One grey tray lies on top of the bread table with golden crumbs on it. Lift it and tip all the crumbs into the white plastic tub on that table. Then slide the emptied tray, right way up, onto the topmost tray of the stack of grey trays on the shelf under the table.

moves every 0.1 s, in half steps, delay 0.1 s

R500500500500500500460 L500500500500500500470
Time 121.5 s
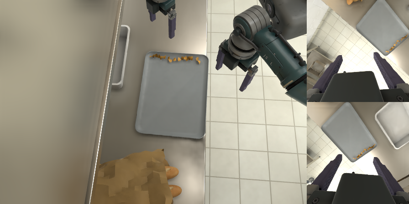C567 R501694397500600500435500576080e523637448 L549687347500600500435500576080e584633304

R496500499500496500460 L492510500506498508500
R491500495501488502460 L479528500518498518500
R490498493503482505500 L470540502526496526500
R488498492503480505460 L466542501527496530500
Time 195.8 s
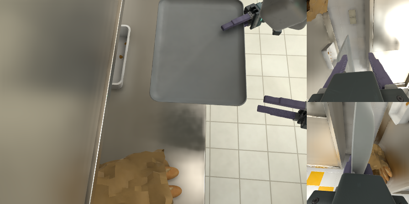C567 R550704400410501457501600501018e598648429 L567685325403500525500400500054e663649325

L495462462
L498486488
hold
hold
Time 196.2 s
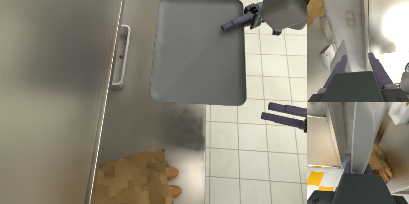C567 R550704400410501457501600501018e598648429 L566678318403500526500400500054e666644317

hold
hold
L500502500
R497494499 L502504499
hold
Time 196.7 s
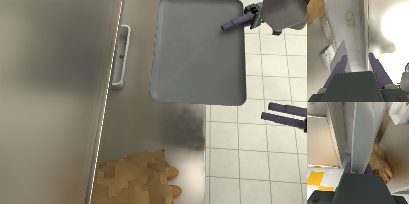C567 R550704400410501457501600501018e598648429 L566679318403500526500400500054e666644317

hold
hold
R517520494496500489500
R536542487495500474500
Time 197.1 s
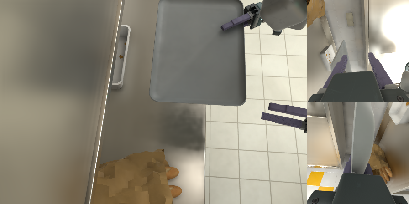C567 R550704399410502457502600501018e599648429 L566679318403500526500400500054e666644318

R549556482494498464500e502500493
R547554483494498466500e497502497
R547556483494498466500e494506494
R546556481494500466500e493508492
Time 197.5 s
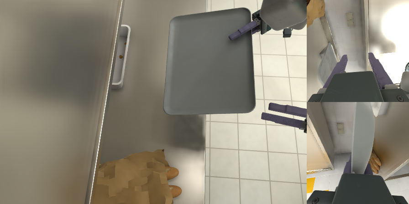C567 R560716396413524457527596498018e599648428 L566679318403500526500400500054e666644318

R546554481494500466500e491508493
R548554481494498466500e492508488
R549552482494498466500e491508486
R549550478494500466500e491508486
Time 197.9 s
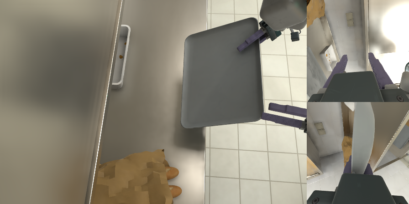C567 R570728393422545456551586496018e598649426 L566679318403500526500400500054e666644318

R549548472496500465500e493508487
R549544465494498466500e494506489
R549538459494498466500e495504491
R548532457494500466500e495504491
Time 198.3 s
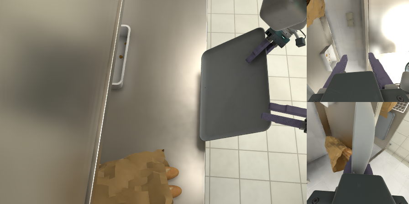C567 R580739387436563455572569494018e597650424 L566679318403500526500400500054e666645318

R530516470495500480500e496502495
R512504487
hold
R500496500498500501500
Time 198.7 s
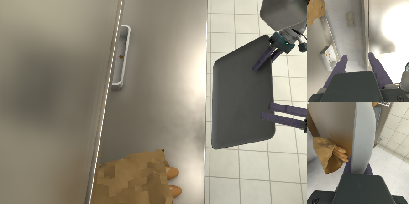C567 R586742382445570454580559494018e597651422 L566679318403500526500400500054e666645318

hold
hold
hold
R498498501 L500502500
R498504501e497508499 L500506500
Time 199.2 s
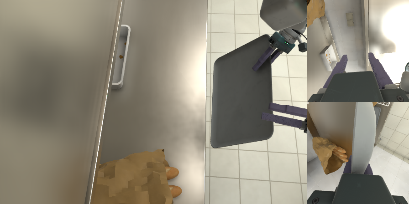C567 R586742382445570454580559494018e597651423 L566679318403500526500400500054e666644318

R500510500e499514498 L498512501e499514504
R500518500e500520500 L498520501e499522504
R500522500e500526500 L500526500e501528502
R499530498e501534502 L500534500e500534500
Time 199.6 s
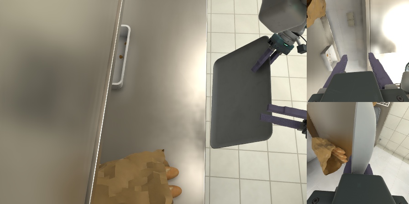C567 R586746382445570454580559494018e597653422 L566682318403500526500400500054e665647318

R499536498e501540502 L500538500e502540499
R498544501e499546496 L500546500e500546500
R500548500e493552486 L500550500e498548501
R500554500e487558469 L500556500e494550502
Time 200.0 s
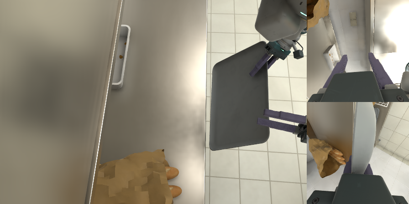C567 R586754382445570454580559494018e596661422 L566691318403500526500400500054e665655318

R499550498e489554476 L500554500e496550501
R500542500e499546496 L500546500e498546501
R500538500e502542506 L500542500e502542499
R498540501e501542504 L500542500e502542499
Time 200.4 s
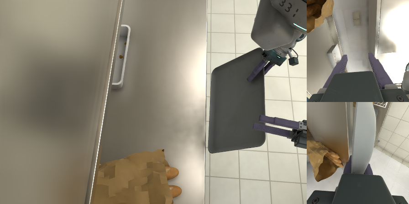C567 R586765382445570454580559493018e595672418 L566701318403500526500400500054e665665318

R497540499e500544500 L500544500e500544500
R500542500e498546494 L500546500e500544500
R500538500e501542504 L500542500e502544499
R500540500e500544500 L500544500e500544500
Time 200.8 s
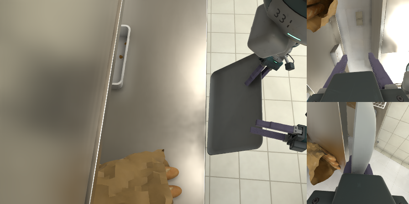C567 R586774382445570454580559494018e595681418 L566710318403500526500400500054e665674318

R499540503e501542502 L500544500e500542500
R497538499e501542502 L500542500e500542500
R500538500e501542504 L500540500e502542499
R500538500e501542504 L500540500e502542499
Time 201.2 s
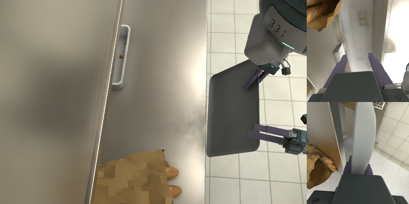C567 R586782382445570454580559494018e595690419 L566719318403500526500400500054e665683318

R497542499e499546496 L500546500e500546500
R498542501e499544496 L500546500e500544500
R499540498e500544500 L500544500e500544500
R500542500e499546498 L500544500e500544500
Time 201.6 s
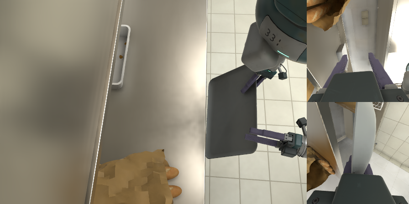C567 R585791382445570454580559494018e595699418 L566728318403500526500400500054e665692318

R500542500e500544500 L500544500e500544500
R500538500e501542504 L500544500e500544500
R500538500e502542506 L500542500e500542500
R498540501e499544496 L500544500e500544500
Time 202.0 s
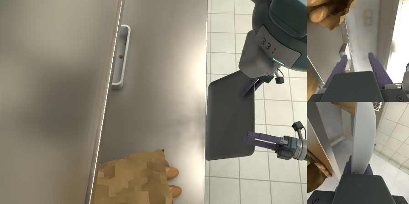C567 R586800382445570454580559494018e595708418 L566737318403500526500400500054e665701318

R497540499e499544498 L500544500e500544500
R499538498e501542504 L500542500e500542500
R500540500e500544500 L500542500e500542500
R498540501e501542504 L500542500e502542499
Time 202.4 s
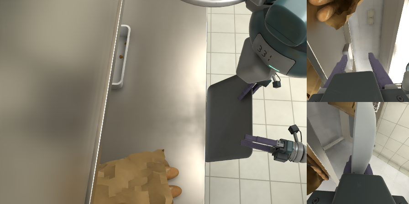C567 R586809382445570454580559494018e595717419 L566746318403500526500400500054e665710319

R497540499e501544502 L500544500e500544500
R501540502e501544502 L500544500e500544500
R500538500e501544502 L500544500e500544500
R499542498e499546498 L499544498e500544500
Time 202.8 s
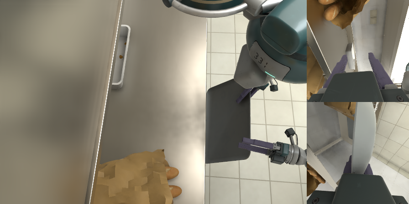C567 R586818382445570454580559494018e595726419 L566755318403500526500400500054e665719318

R500542500e499546496 L500544500e500544500
R498540501e499544498 L500544500e500544500
R498540501e501542502 L500544500e500544500
R498540501e501542504 L500544500e500544500
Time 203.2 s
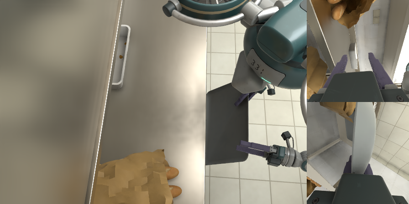C567 R586827382445570454580559493018e595735418 L567764318403500526500400500054e665728318

R499540498e500544500 L500544500e500544500
R500540500e499544498 L500544500e500542500
R500538500e503542508 L500542500e502542499
R500532500e509536524 L500534500e506540498
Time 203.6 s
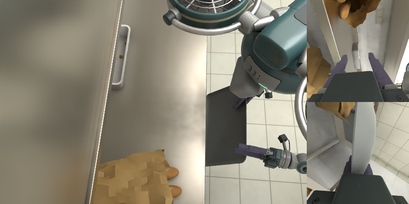C567 R586836382445570454580559494018e595744418 L566773318403500526500400500054e665737319

R498524501e512528528 L500528500e506534498
R500518500e507522514 L500522500e504526499
R498510501e501514504 L499514498e500516500
Re497508499 L500508500
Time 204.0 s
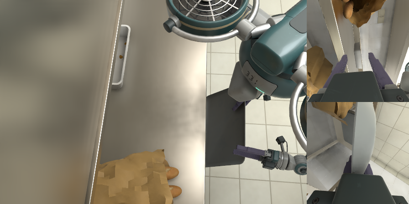C567 R586842382445570454580559494018e597750423 L566778318403500526500400500054e666744318

hold
hold
hold
R499500498
R499504498e499508498 L500506500e499506498
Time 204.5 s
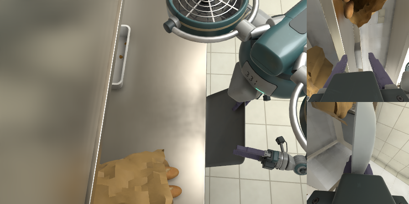C567 R586842382445570454580559494018e597751423 L567779318403500526500400500054e666745318

R499510498e501514502 L499514498e499514498
R498520501e501524504 L500524500e499524498
R498530501e501532502 L500532500e500534500
R498538501e499542498 L500542500e500542500
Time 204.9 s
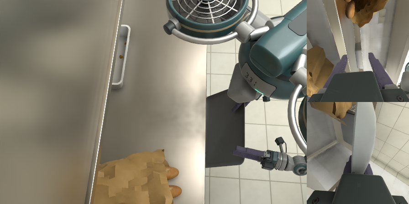C567 R586845382445570454580559494018e596754422 L566781318403500526500400500054e666747318

R500546500e496548489 L498548501e498546501
R500552500e489556474 L498556501e494550502
R499550498e489554476 L500554500e496548501
R499544498e497546492 L500546500e498544501
